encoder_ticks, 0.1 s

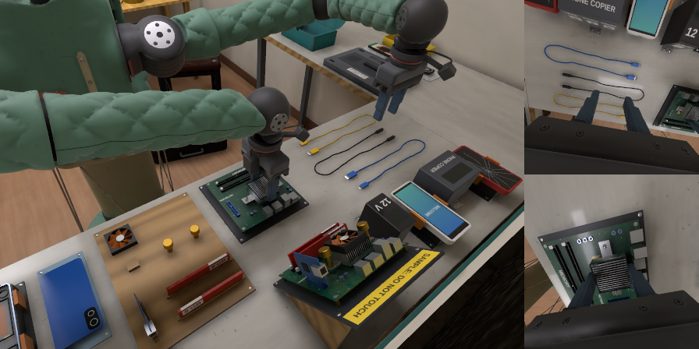R joints 109 -9 -100 95 -72 76 -3, 533 372 45, 0 0 -100, 98 22 0, 56. L joints 52 100 -36 111 101 -102 28, 519 690 169, 0 0 -100, 22 -98 0, 44. Torso joints 511. Camera 975 165 583, -64 29 -71, 39 92 3
3286,1947,908,3125,1224,2907,2014,56,2634,3183,1638,3315,3202,886,2371,44,511

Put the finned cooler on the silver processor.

3285,1946,908,3124,1223,2908,2013,66,2634,3183,1638,3315,3202,886,2371,44,511
